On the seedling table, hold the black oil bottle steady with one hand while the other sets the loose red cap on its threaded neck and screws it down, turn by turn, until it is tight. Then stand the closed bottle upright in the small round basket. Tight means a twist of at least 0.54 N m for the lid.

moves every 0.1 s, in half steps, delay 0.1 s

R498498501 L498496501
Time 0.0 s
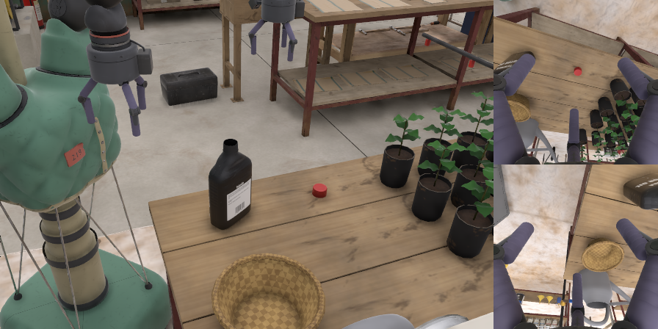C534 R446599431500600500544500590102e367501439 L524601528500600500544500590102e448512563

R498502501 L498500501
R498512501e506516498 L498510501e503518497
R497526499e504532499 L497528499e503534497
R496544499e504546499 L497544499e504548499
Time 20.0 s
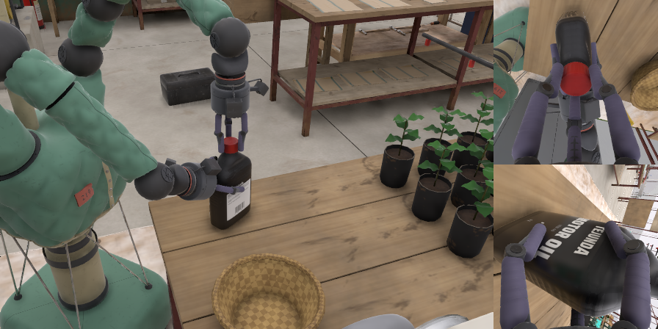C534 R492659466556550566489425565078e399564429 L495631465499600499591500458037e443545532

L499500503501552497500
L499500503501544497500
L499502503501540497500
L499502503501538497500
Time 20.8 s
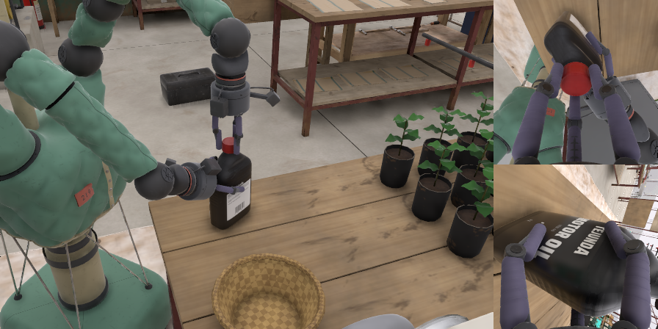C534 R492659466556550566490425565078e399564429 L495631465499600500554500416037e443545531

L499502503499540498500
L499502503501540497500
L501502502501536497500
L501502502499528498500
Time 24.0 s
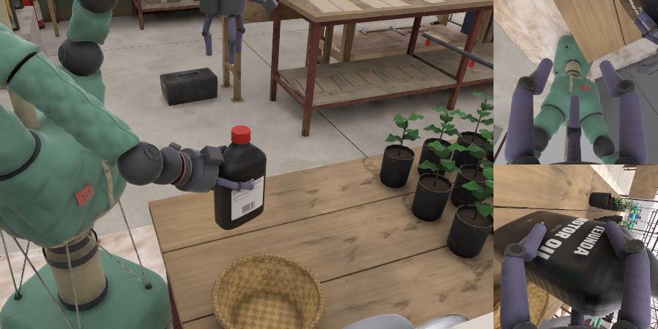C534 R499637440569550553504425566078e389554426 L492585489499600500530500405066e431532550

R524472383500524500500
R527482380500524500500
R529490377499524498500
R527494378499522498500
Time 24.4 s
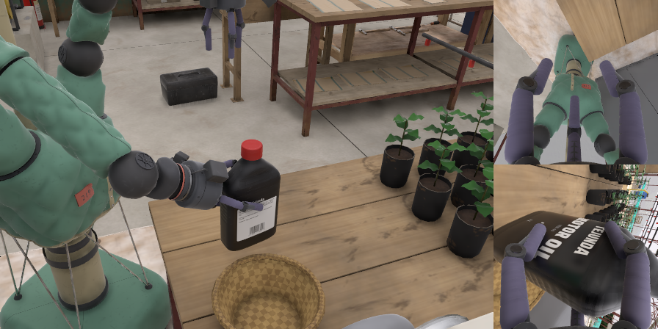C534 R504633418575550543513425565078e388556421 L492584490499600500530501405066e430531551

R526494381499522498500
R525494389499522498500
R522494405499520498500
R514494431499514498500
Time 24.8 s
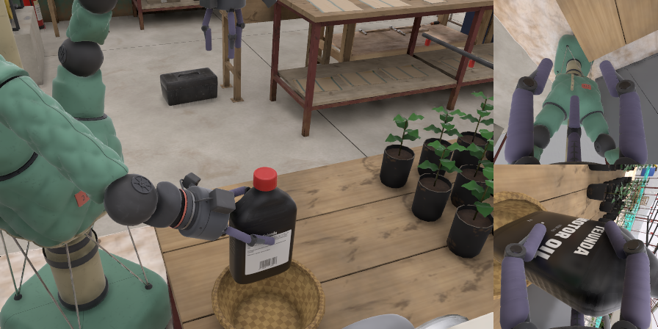C534 R509633397580550532522425562078e391562416 L492584490499600500530501405066e430531551

R508494457498508501500
R503494480498504501500
hold
R498492501499502498500
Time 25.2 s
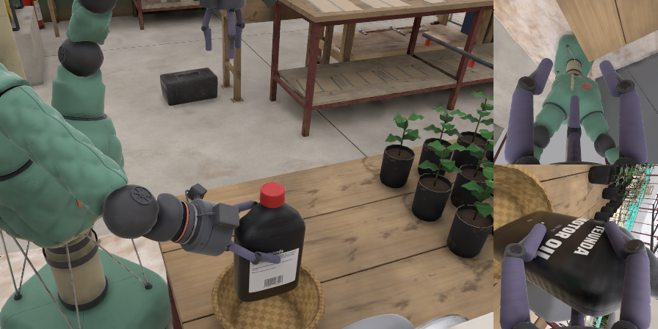C534 R511633389582550528525425561078e393565413 L492584490499600500530501405066e430531551

hold
hold
R499504503
R499518503
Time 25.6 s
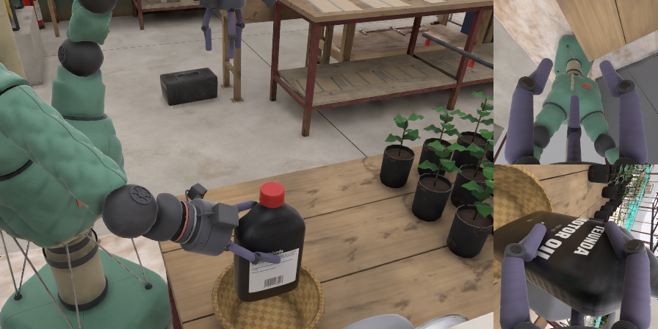C534 R511633389582550527525425561078e392565413 L492584490499600500530501405066e430531551

R499542503
R501562502
R501576504
R501578504
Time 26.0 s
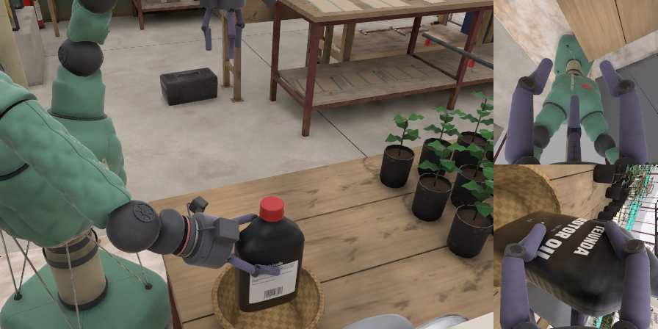C534 R511642389582550528525425561078e394569412 L492584490499600500530501405066e430531551

R499568503
R497558503
R498538501
R499526503
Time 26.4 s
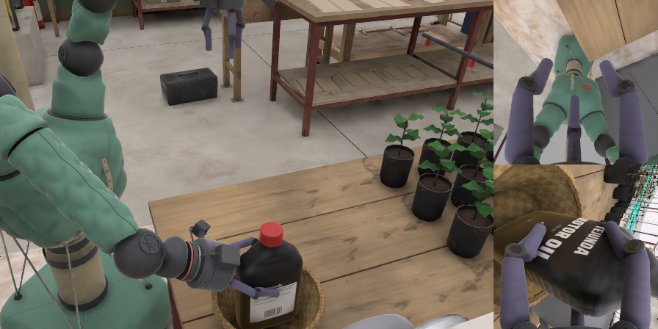C534 R512655389582550527525425561078e397577410 L492584490499600500530501405066e430531551

R499514503
hold
R497502503
L499498503
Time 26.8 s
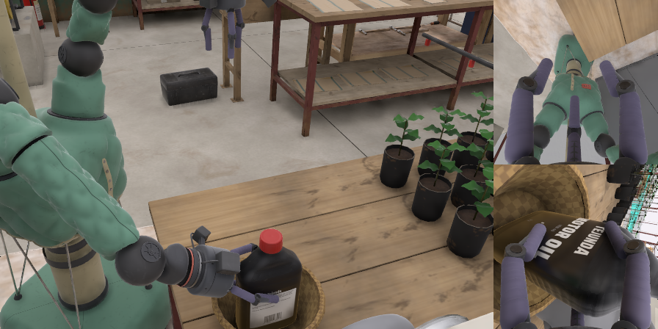C534 R512658389582550527525425561078e398579410 L492584490499600500530501405066e430531551

hold
hold
R498494501
hold
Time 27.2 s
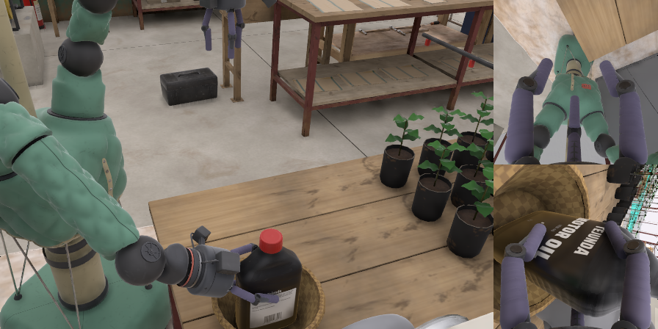C534 R512658389582550527525425561078e398579410 L492584490499600500530501405066e430531551

hold
hold
hold
hold
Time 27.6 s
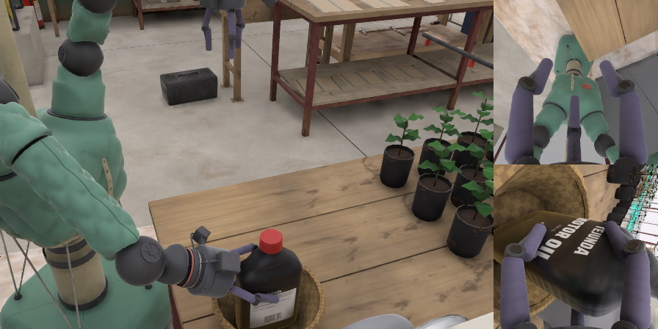C534 R512658389582550528525425561078e398579410 L492584490499600500530501405066e430531551

hold
hold
R499496503500500500523
hold
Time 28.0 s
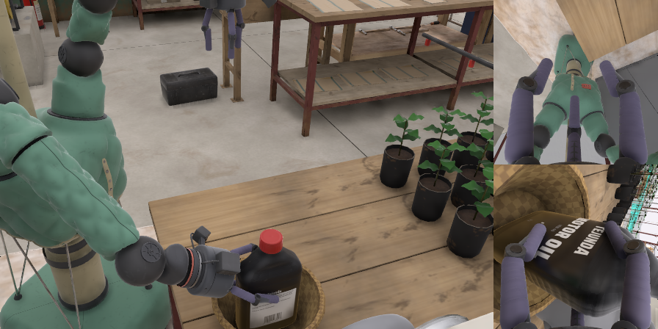C534 R512658389582550528525425561078e398579410 L492584490499600500530501405066e430531551

hold
hold
hold
hold
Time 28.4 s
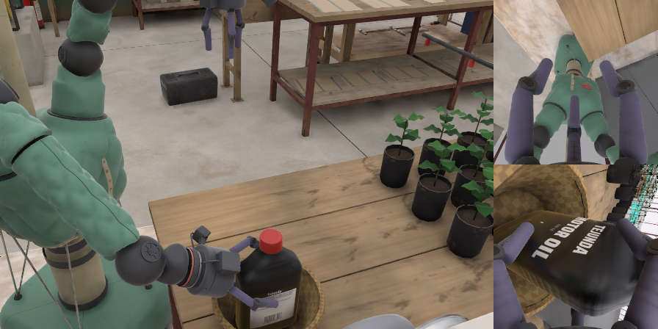C534 R512657389582550528525425561102e398579410 L492584490499600500530501405066e430531551

R497498503
R494496502
R490494501
R478482499
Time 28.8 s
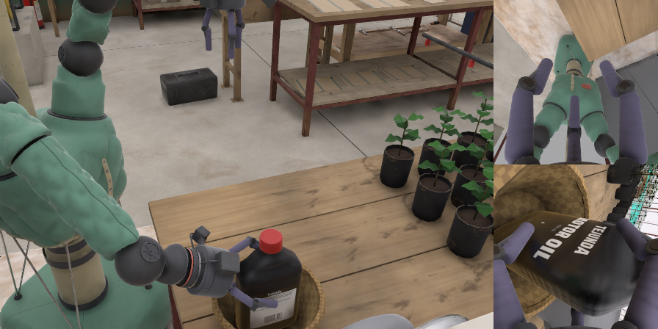C534 R511658389582550528525425561102e398579410 L492584490499600500530501405066e430531551

R469470496
R454456491
R447450487
R437444484
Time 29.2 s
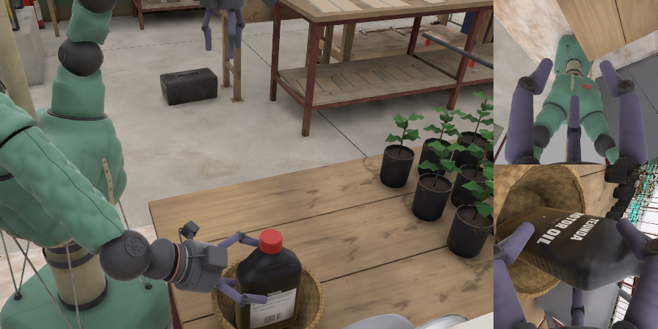C534 R505653387582550527525425561102e394575410 L492584490499600500530501405066e430531551

R435440483
R429438479
R429438479
R429442479
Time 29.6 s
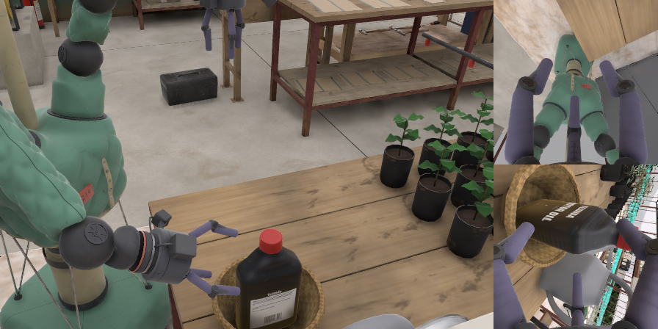C534 R493642383582550527525425561102e384566410 L492584490499600500530501405066e430531551

R436448482
R451462488
R468474492
R484486497
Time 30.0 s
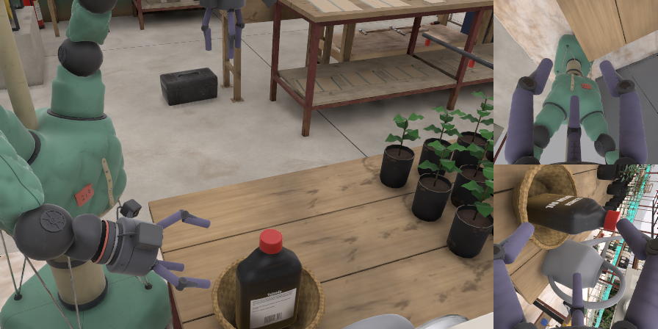C534 R483634380582550527525425561102e375558411 L492584490499600500530501405066e430531551

hold
hold
hold
hold
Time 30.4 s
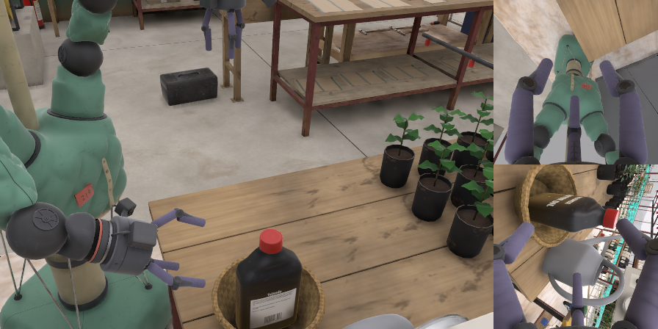C534 R482633379582550528525425561102e374557411 L492584490499600500530501405066e430531551

hold
hold
hold
hold
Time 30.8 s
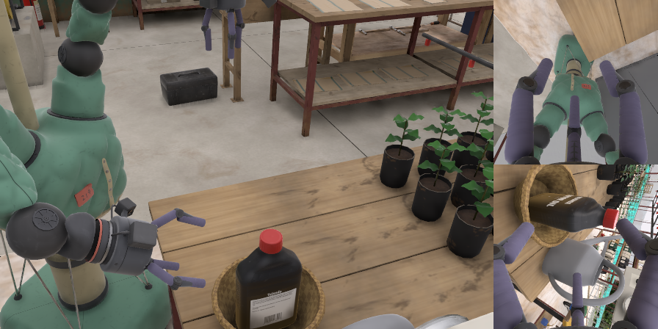C534 R482633379582550528525425561102e374557411 L492584490499600500530501405066e430531551

hold
